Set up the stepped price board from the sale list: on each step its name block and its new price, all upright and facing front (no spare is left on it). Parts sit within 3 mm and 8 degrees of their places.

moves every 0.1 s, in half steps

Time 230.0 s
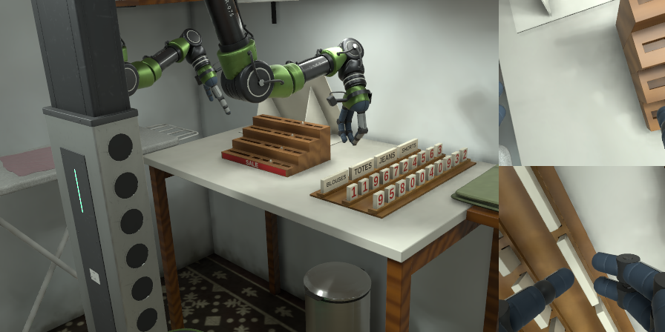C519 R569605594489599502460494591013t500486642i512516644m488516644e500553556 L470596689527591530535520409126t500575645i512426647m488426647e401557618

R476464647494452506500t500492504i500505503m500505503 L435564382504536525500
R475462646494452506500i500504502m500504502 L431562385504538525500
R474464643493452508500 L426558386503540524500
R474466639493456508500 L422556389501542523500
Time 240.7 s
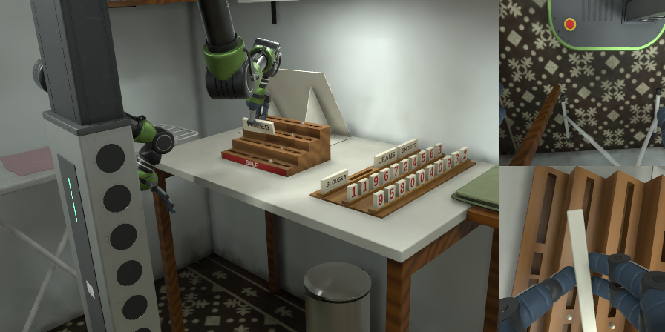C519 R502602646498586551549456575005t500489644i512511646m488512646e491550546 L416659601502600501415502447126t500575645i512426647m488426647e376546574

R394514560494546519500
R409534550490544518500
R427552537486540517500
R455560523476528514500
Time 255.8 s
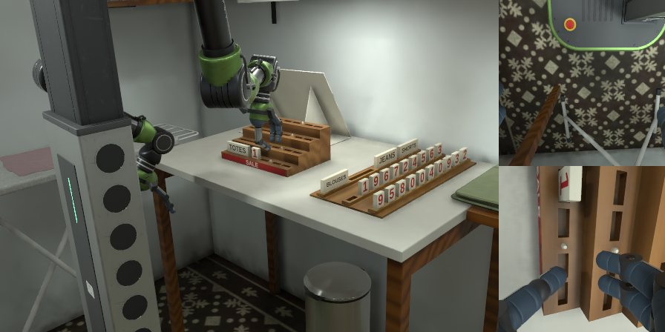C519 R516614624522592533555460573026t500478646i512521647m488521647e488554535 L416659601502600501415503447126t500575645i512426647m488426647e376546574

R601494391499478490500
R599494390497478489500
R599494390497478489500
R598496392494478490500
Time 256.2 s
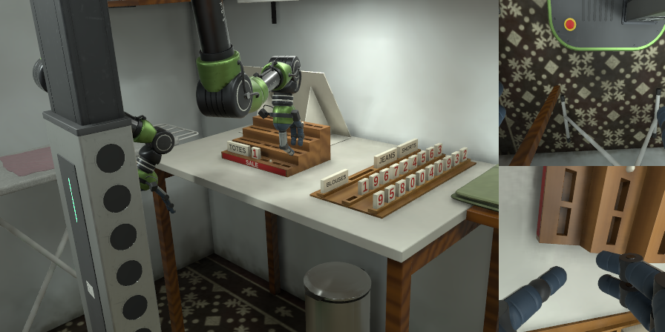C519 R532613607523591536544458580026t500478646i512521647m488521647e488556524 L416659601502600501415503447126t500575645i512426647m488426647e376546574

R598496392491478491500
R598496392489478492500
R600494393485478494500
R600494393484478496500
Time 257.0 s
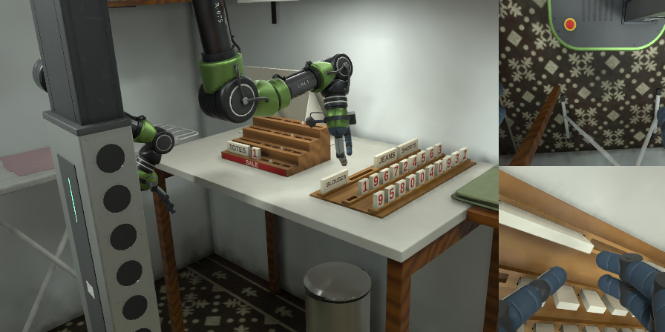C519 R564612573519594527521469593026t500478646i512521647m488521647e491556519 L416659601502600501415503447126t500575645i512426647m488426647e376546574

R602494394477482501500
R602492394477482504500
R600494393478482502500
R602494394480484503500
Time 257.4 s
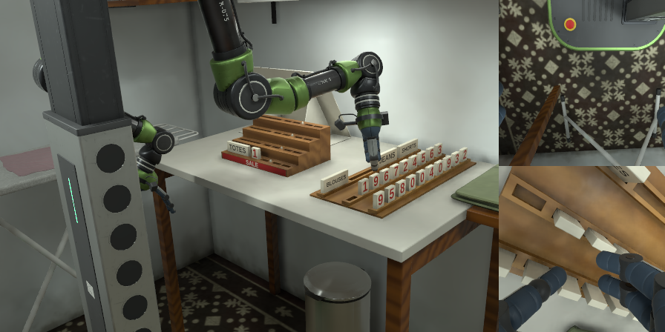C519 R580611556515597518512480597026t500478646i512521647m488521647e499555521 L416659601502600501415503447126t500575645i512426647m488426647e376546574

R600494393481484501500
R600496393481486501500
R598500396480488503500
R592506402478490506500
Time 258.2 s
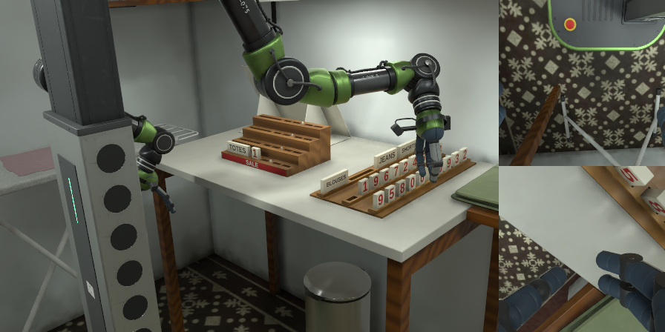C519 R605610529506600499501501600026t500478646i512521647m488521647e519548523 L417659601502600501415502447126t500575645i512426647m488426647e376546574

R501492498495500502500
hold
hold
hold
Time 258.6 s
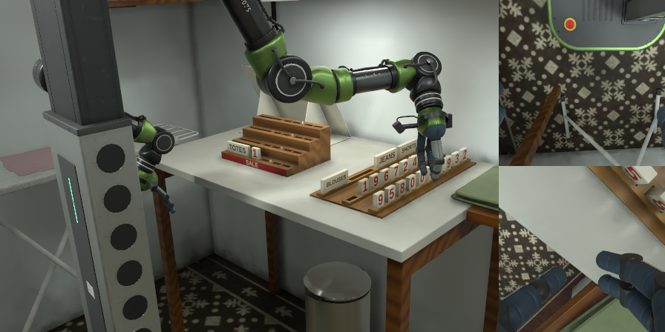C519 R606610529505600496501504600026t500478646i512521647m488521647e520548523 L416659601502600501415503447126t500575645i512426647m488426647e376546574

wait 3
R497498501
hold
hold
B501499503
B503493511
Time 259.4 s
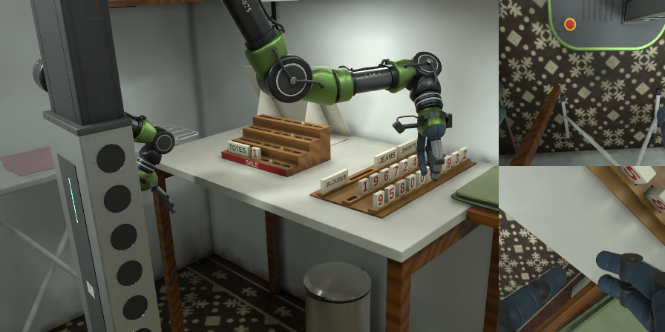C519 R606610530505600496500504600026t500478646i512521647m488521647e521548524 L416659601502600501415503447126t500575645i512426647m488426647e377546574

B507484525
R501502498 B511475539
B514468550
B517462560
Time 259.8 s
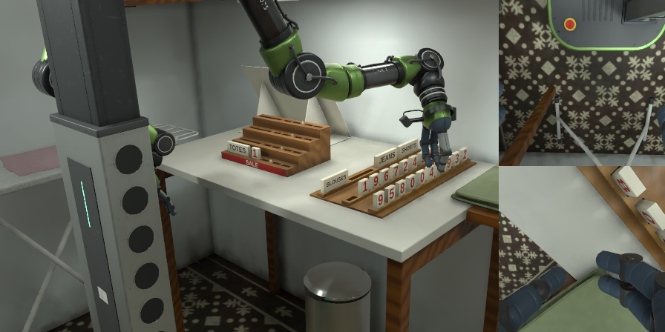C519 R615609544506600497490504599026t500478646i512521647m488521647e531548528 L419660594502600501422503438126t500575645i512426647m488426647e383546563

B520457568
B522454573
B523453575
B523454575
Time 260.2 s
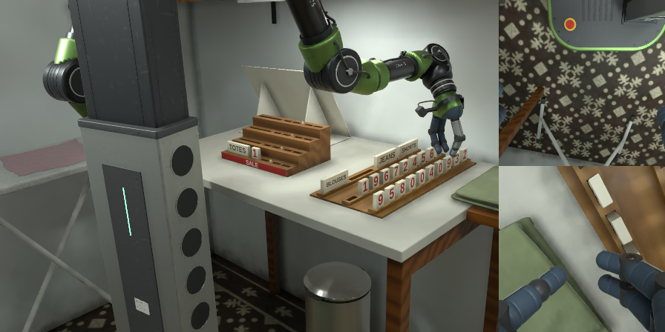C519 R631610573506600498469504595026t500478646i512521647m488521647e552548541 L429659581502600502436503423126t500575645i512426647m488426647e399546543

B521456571
B519460565
B517465557
B514471547
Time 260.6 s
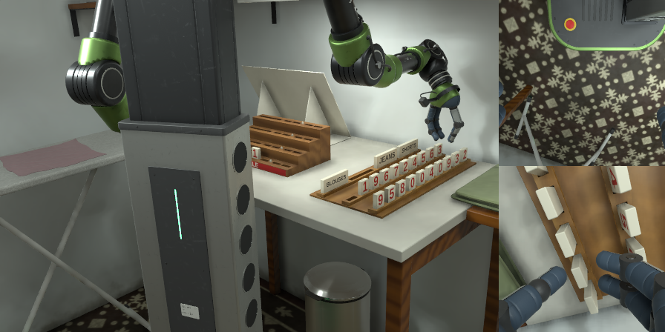C519 R639610604506600499451504587026t500478646i512521647m488521647e567548556 L439659572501600502453502412126t500575645i512426647m488426647e417546529

B509478534
B505487521
hold
hold
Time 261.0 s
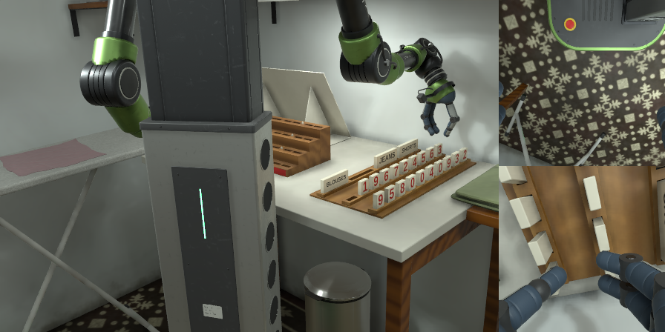C519 R640610615506600500445504583026t500478646i512521647m488521647e572548562 L443659569501600502459502409126t500575645i512426647m488426647e425546524

hold
hold
hold
hold
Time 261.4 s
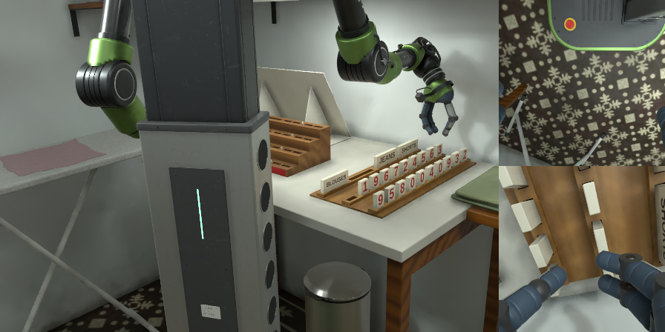C519 R639610615507600500445504583026t500478646i512521647m488521647e572548562 L442659569501600502459503409126t500575645i512426647m488426647e424546524

hold
hold
hold
R501480498
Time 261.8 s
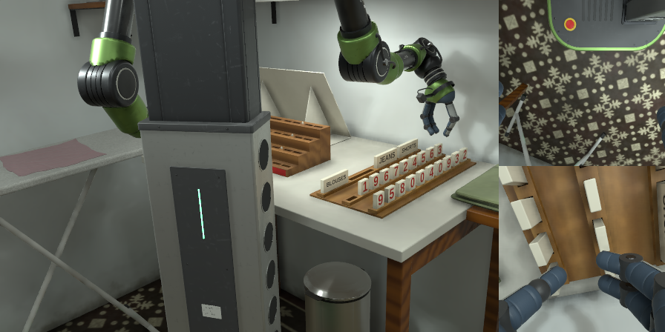C519 R640610615506600500445504583026t500478646i512521647m488521647e572548562 L443659569501600502459502409126t500575645i512426647m488426647e424546525

R512468495501496503500
R542480491503490506500
R570508484504484509500
R588536480505480512500
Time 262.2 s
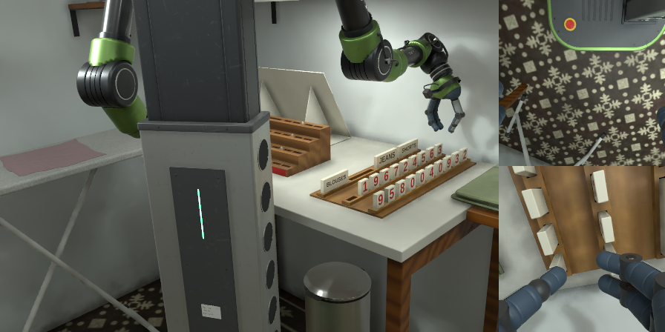C519 R645607614504600501441501581026t500478646i512521647m488521647e575547563 L443659569501600502459503409126t500575645i512426647m488426647e424546525

R586554481505480512500
R563556485504484509500
R538550489503490506500
R515532494
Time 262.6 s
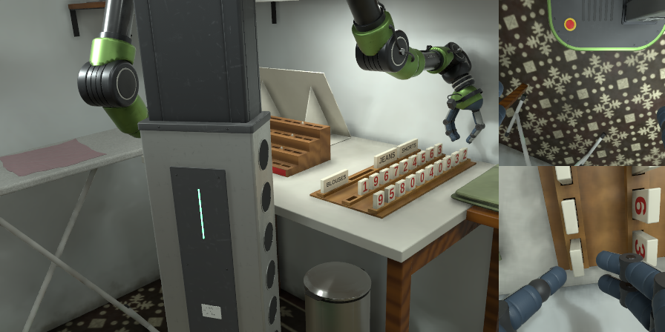C519 R656616612497600503434496575026t500478646i512521647m488521647e584542566 L443659569501600502459502409126t500575645i512426647m488426647e424546524

hold
hold
hold
hold
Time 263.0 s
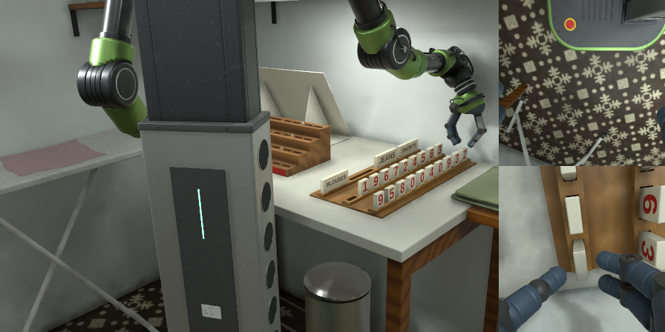C519 R657618611497600504434495575026t500478646i512521647m488521647e585541566 L443659569501600502459503409126t500575645i512426647m488426647e424546524

R501514498
R503530499500498500500t500505500i500495500m500495500
R503536499t500506500m500494500
R501534498t500506500i500495500m500494500
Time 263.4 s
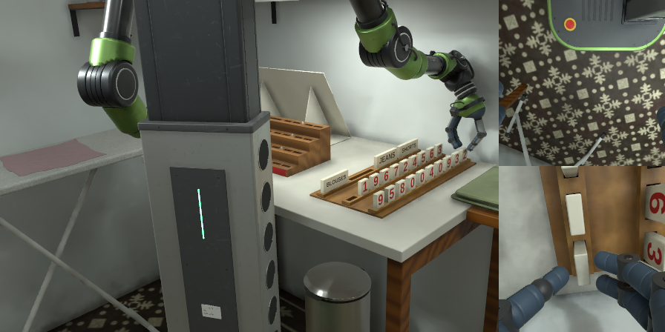C519 R657622611496600503433495574019t500481646i512518647m488518647e586540567 L443659569501600502459502409126t500575645i512426647m488426647e424546525

Rt500506500i500495500m500494500
R498510499t500506500i500495500m500494500
Rt500506500i500495500m500494500
R496496498t500501499i500497499m500498499
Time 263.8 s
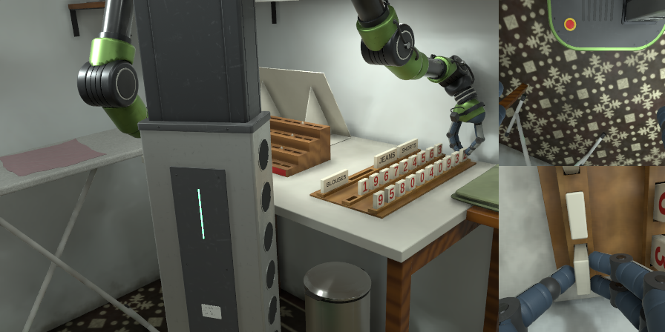C519 R658625611497600504433495574009t500487646i512513647m488513648e587539568 L443659569501600502459503409126t500575645i512426647m488426647e424546524

R496480498505500498500t500512494i500491496m500490495
R499460497512500495500t500523487i500482492m500481491
R497434496524502493500t500531481i500477488m500475487
R489418494532504492500t500529482
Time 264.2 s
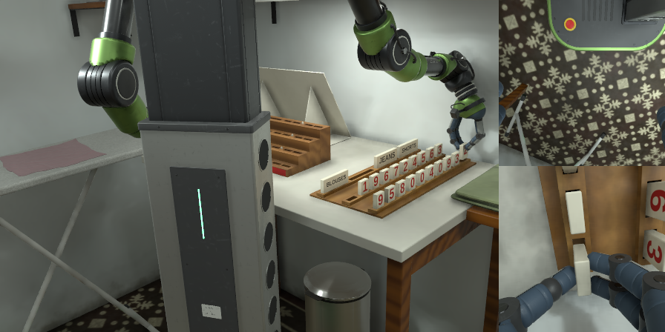C519 R658620612498600509433492574006t500489644i512512646m488512647e584543564 L443659569501600502459502409126t500575645i512426647m488426647e424546524

R460408498530512496500t500528483i500477488
R426408505523522499500
R390426513519530503500t500527484
R368448516518534505500
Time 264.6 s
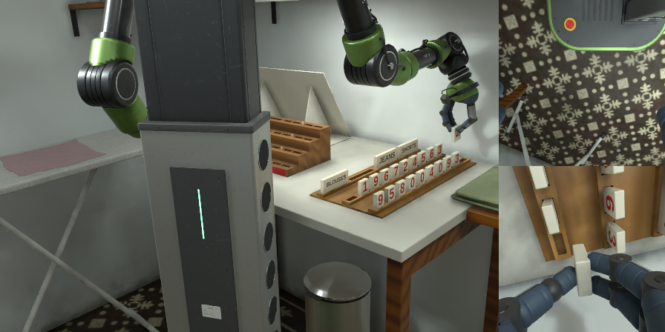C519 R649606612502597524440482578005t500490644i512512646m488512647e573550555 L443659569501600502459503409126t500575645i512426647m488426647e424546524

R353470518518536508500
R349482517520538509500
R344488517522540510500
R344490517524542511500
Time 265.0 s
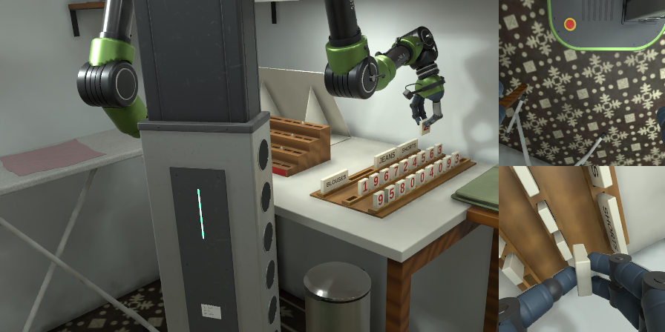C519 R626602616505594533458472586005t500489644i512512646m488512647e560555547 L443659569501600502459502409126t500575645i512426647m488426647e424546525

R344490517526542512500
R344492517525542513500
R344492517525542513500
R346492518524542515500
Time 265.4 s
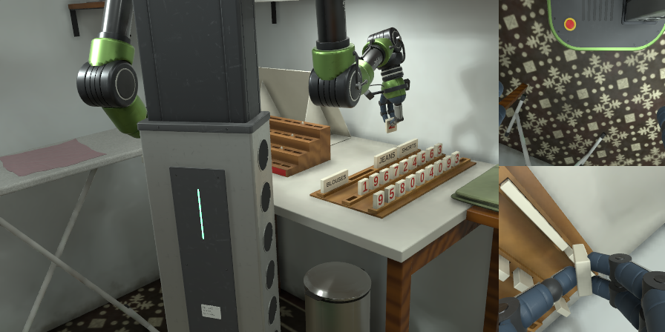C519 R602601619509589544480458589005t500489644i512512646m488512647e550557537 L443659569501600502459502409126t500575645i512426647m488426647e424546525

R346492518524544515500
R346492518523544517500
R346492518520544518500
R346492518515544518500
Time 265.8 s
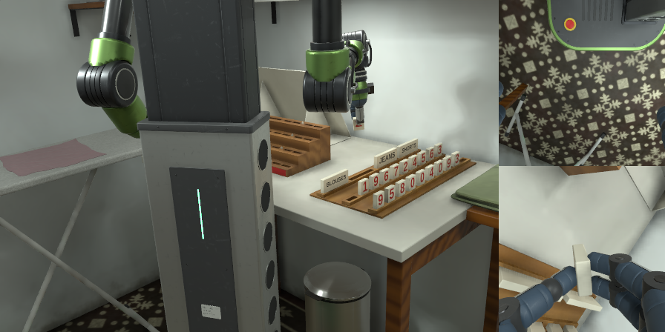C519 R578599622514584553505446584005t500490644i512512646m488512647e545557527 L443659569501600502459503409126t500575645i512426647m488426647e424546525

R345492520510544519500
R345492520506544519500
R345492520503542520500
R344492522499542518500
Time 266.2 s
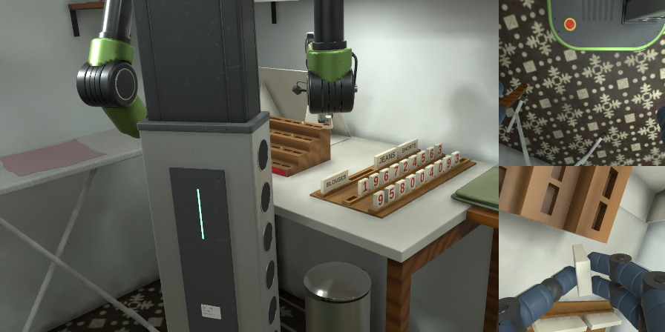C519 R553597626519583553530444577005t500490644i512512646m488512647e546557525 L443659569501600502459503409126t500575645i512426647m488426647e424546525

R344492522495542518500
R346492523491542516500
R346496523491540513500t500526485i500476488m500475487
R348502524489538512500
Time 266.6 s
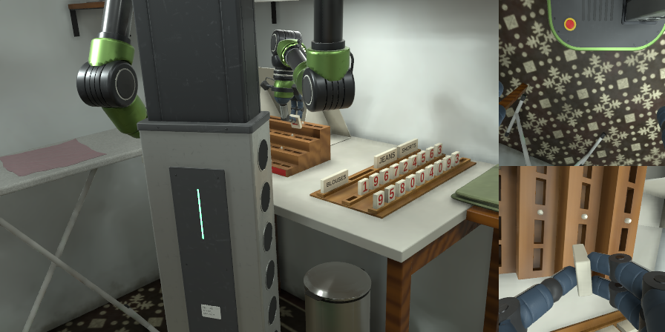C519 R530596629524586545551449570005t500489644i512512646m488512647e545557534 L443659569501600502459503409126t500575645i512426647m488426647e424546525

R356526521490536510500
R373554519488534509500
R411580513484524512500
R450590507478516515500
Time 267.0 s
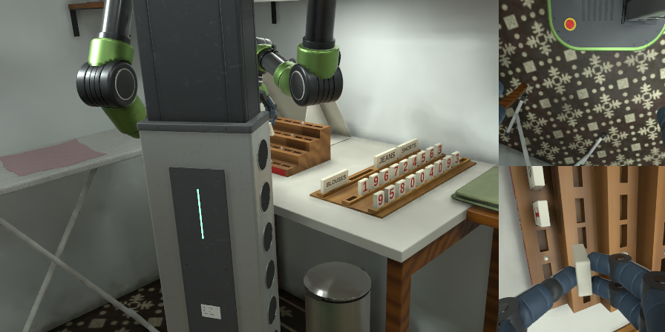C519 R509603632528590535565456562005t500489644i512512646m488512647e540556545 L442659569501600502459503409126t500575645i512426647m488426647e424546525

R482586504471508520500
R496572503467504523500
R501554503470500522500
R502540501476500519500
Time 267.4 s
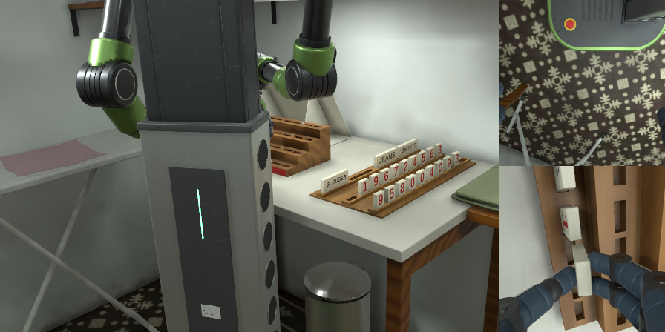C519 R507615632519597518571474565005t500489644i512512646m488512647e538554553 L443659569501600502459503409126t500575645i512426647m488426647e424546524

R502524501
hold
hold
hold
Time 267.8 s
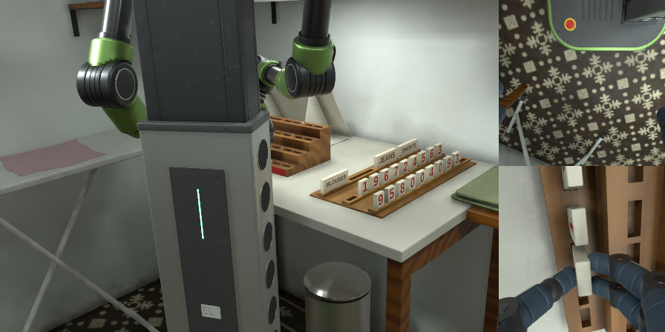C519 R507619633514598512572482567005t500489644i512512646m488512647e538553556 L443659569501600502459503409126t500575645i512426647m488426647e424546525

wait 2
R501500498
R502500496
hold
Rt500526486i500475487
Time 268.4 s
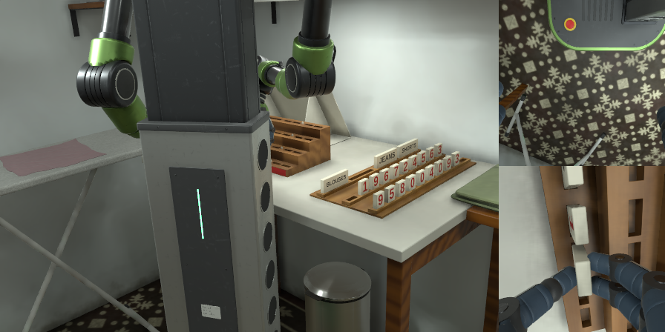C519 R507619632514598512572482567005t500489644i512512646m488512647e538554555 L443659569501600502459503409126t500575645i512426647m488426647e424546525

hold
hold
R504502497502498501500
R504506497503496499500
R505510496504496497500
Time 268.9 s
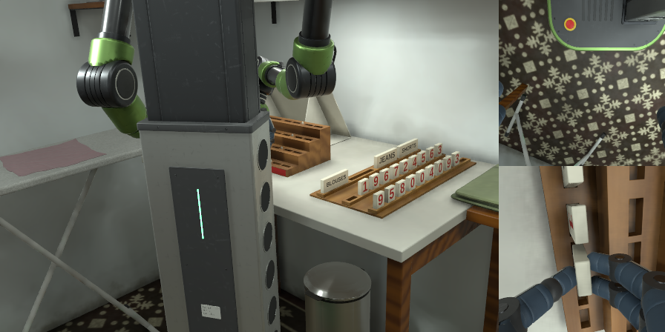C519 R507619632514598513571481567005t500489644i512512646m488512647e538554555 L443659569501600502459503409126t500575645i512426647m488426647e424546525

R504512497
R502514496503498499500
R501514498
R501514498
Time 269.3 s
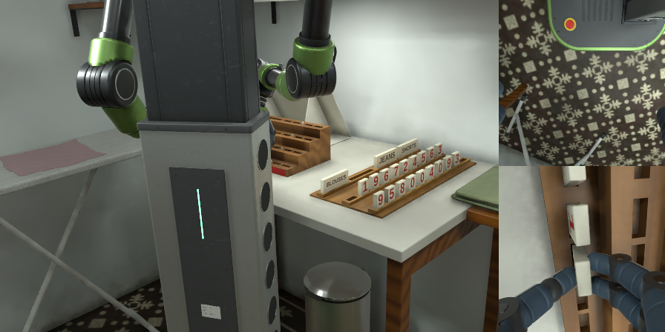C519 R507621632514598515570480568005t500489644i512512646m488512646e538554554 L443659569501600502459503409126t500575645i512426647m488426647e424546525

R501516498
R501512498
hold
hold
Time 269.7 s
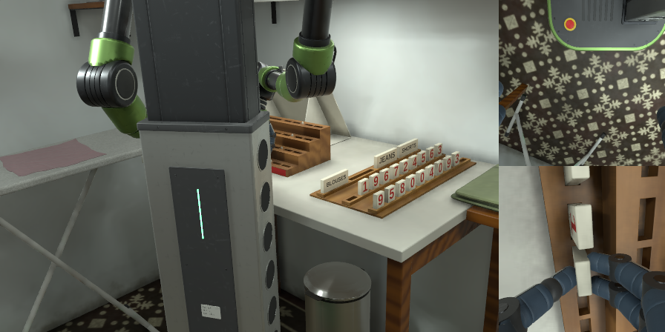C519 R507623632514598515570480568005t500489644i512512646m488512646e538554555 L443659569501600502459503409126t500575645i512426647m488426647e424546525

hold
Rt500523488i500477488m500477488
Rt500511496i500489496m500489496
Rt500499500i500501500m500501500
Rt500498500i500502500m500502500
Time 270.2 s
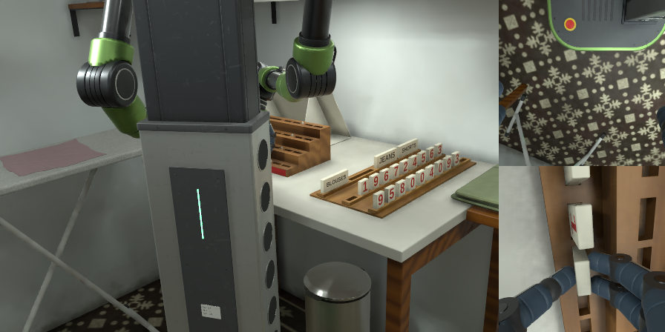C519 R507623632514598515570480568008t500487645i512513647m488513647e538554555 L443659569501600502459503409126t500575645i512426647m488426647e424546525

Rt500498500i500503500m500503500
hold
hold
R501488498503500499500t500493500i500506500m500506500
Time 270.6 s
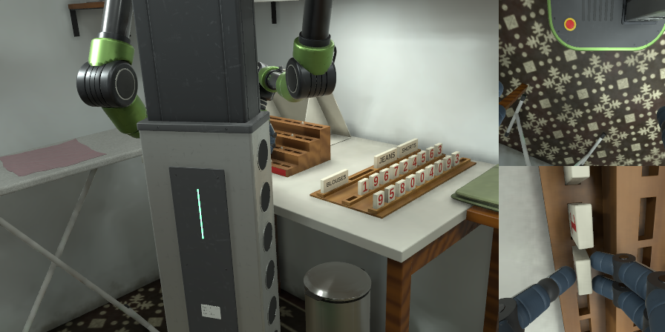C519 R507623632514598515570480568012t500486645i512516647m488515647e538554554 L443659569501600502459503409126t500575645i512426647m488426647e424546525

R501474498505500498500
R501458498515500497500t500493500
R500446496527500497500
R506430494534496496500
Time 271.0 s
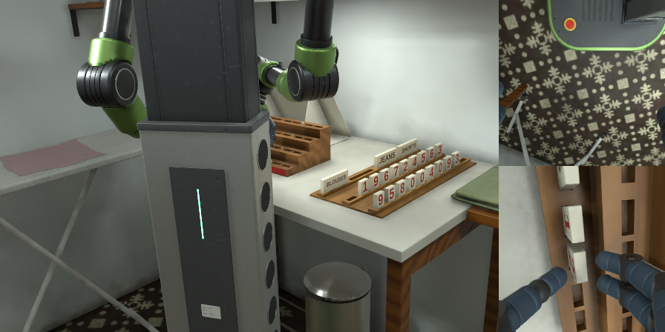C519 R507617632515596524570473566025t500478645i512521647m488520647e539555551 L443659569501600502459502409126t500575645i512426647m488426647e424546525

R515410494532488495500
R546410496527476492500
R583422498521466491500
R617450498516458488500
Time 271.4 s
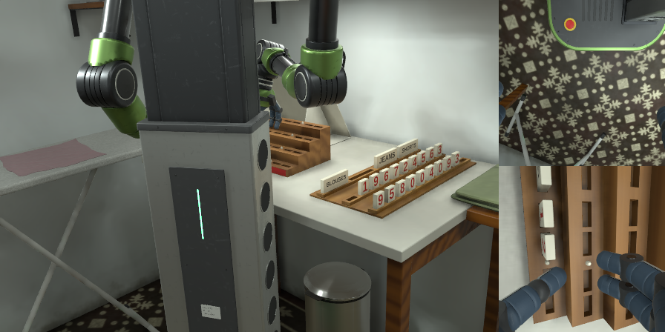C519 R515604632514591540560460569026t500478645i512521647m488521647e543557542 L442659569501600502459503409126t500575645i512426647m488426647e424546525

R632472500512454486500
R637488500511454483500
R635496499511454481500
R633500498509454480500
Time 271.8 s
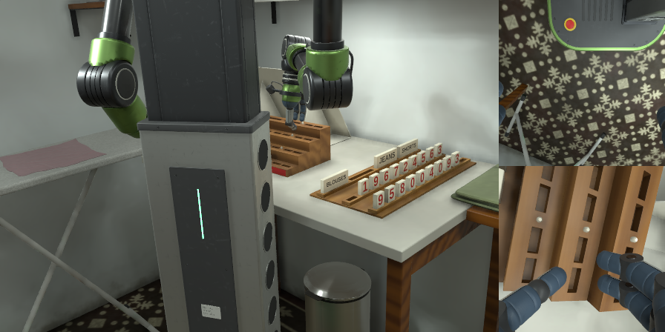C519 R537601633510587549537451579026t500478645i512521647m488521647e546557535 L443659569501600502459503409126t500575645i512426647m488426647e424546524

R632502497507452479500
R631504499503452479500
R631504499501454478500
R630504501496454477500
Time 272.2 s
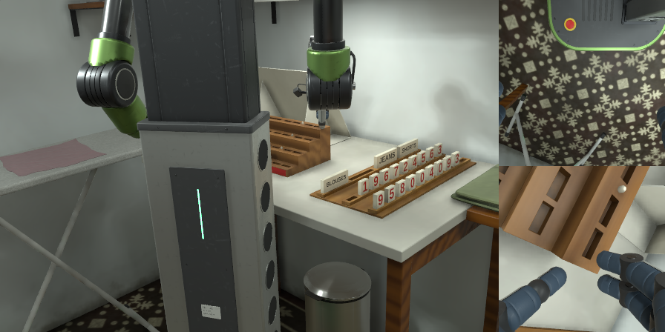C519 R557601633506584553510446584026t500478645i512521647m488521647e547557534 L443659569501600502459503409126t500575645i512426647m488426647e424546524

R630502501492454477500
R627502501487454477500
R627502501482456479500
R626500503479456480500
